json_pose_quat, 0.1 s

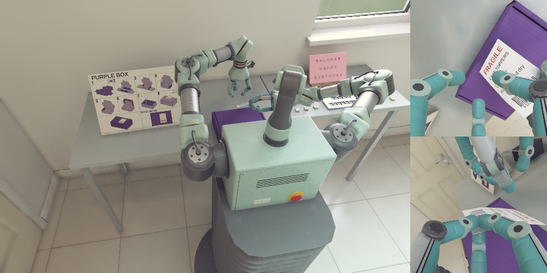R 473 -93 974, 23 96 -17, 45 -26 -85, 0, tips 0 -7 145, 6 3 146, -7 4 146. L 552 -40 986, 5 0 -100, -47 -88 -3, 40, tips 0 28 147, 24 -14 147, -24 -14 147. Base. Camera -428 261 1724, 69 -10 -72, -16 -99 -2
{"right": {"position": [0.473, -0.093, 0.974], "rotation": [0.599, -0.757, -0.110, -0.238], "gripper": 0.000, "thumb": [0.000, -0.007, 0.145], "index": [0.006, 0.003, 0.146], "middle": [-0.007, 0.004, 0.146]}, "left": {"position": [0.552, -0.040, 0.986], "rotation": [0.007, -0.969, 0.245, -0.025], "gripper": 0.040, "thumb": [0.000, 0.028, 0.147], "index": [0.024, -0.014, 0.147], "middle": [-0.024, -0.014, 0.147]}, "base": [0.000, 0.000, 0.000]}

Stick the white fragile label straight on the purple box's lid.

{"right": {"position": [0.473, -0.095, 0.954], "rotation": [0.611, -0.756, -0.082, -0.223], "thumb": [0.000, -0.001, 0.142], "index": [-0.004, -0.001, 0.140], "middle": [0.004, -0.003, 0.139]}, "left": {"position": [0.551, -0.043, 0.976]}}
